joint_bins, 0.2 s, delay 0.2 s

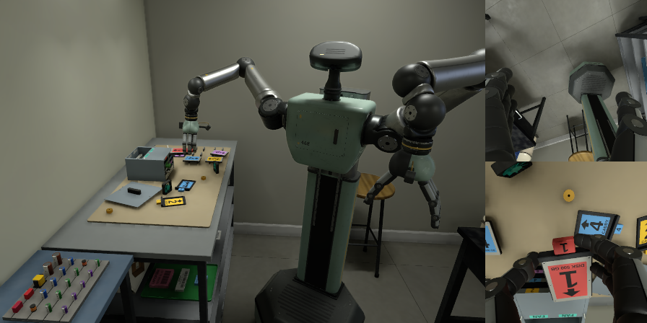R joints 51 137 -66 119 -68 20 48, 171 -631 169, 6 -3 -100, 82 57 4, 65, tips 0 -42 144, 23 18 144, 0 40 147, -23 39 147. L joints -24 142 34 100 -79 45 -139, 496 341 330, 0 0 -100, 0 -100 0, 126, tips 0 76 145, 23 -74 147, 0 -74 147, -23 -74 147. Torso joints 691. Base. Camera 1260 381 718, -77 -50 -39, -55 83 2

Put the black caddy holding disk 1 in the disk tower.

129 126 123 128 132 124 128 102 128 128 128 128 128 128 128 128 128 128 128 128 128 128 128 128 128 128 128 255 128 128 128 128 128 128 128 128 128 128 128 128 128 128 128 128
